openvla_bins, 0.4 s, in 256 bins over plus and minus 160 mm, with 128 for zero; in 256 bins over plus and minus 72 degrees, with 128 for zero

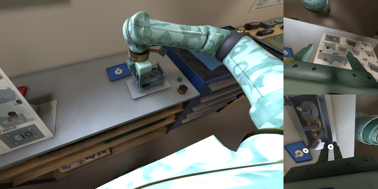R -7 -64 477, 0 57 82, 41 75 -52, 17. L -422 27 193, 1 57 82, -94 29 -19, 110. Base. Head -21 55. Camera 1280, 0 -57 -82

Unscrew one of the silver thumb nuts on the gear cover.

128 128 128 128 76 54 21 128 128 128 128 128 128 255 128 128 128 128 128
